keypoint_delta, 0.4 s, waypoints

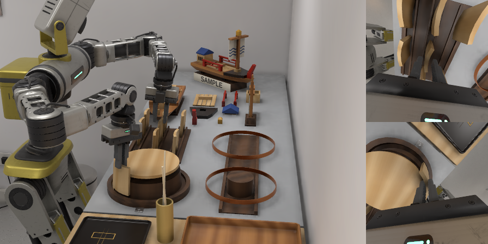R -183 696 1420, -7 100 -6, -74 -9 -67, 9. L -85 708 1801, -10 100 1, 99 10 -14, 25. Base. Camera 811, 0 37 93, 100 1 0

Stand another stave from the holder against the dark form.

R501512502494499494507501505 L500505500 B500500500
